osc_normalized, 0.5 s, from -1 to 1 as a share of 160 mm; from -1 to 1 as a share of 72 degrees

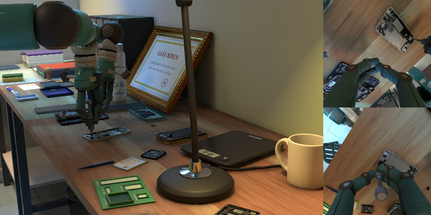R 512 -115 64, 1 0 -100, 73 69 0, 4, tips 0 -11 144, 12 10 146, -12 11 145. L 581 20 57, -28 -12 -95, -70 -65 29, 0, tips 0 5 144, 12 -3 146, -12 -4 145. Base. Camera 172 -1256 391, 43 87 -25, 90 -45 -2

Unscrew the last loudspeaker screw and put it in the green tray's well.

[0.011, -0.008, 0.000, -0.003, 0.008, 0.762, 1.00, 0.000, 0.000, 0.000, 0.000, 0.000, 0.000, 0.000, 0.000, 0.000, 0.000, 0.000, 0.000, 0.000, 0.000, 0.000, 1.00, 0.000, 0.000, 0.000, 0.000, 0.000, 0.000, 0.000, 0.000, 0.000, 0.000, 0.000, 0.000]
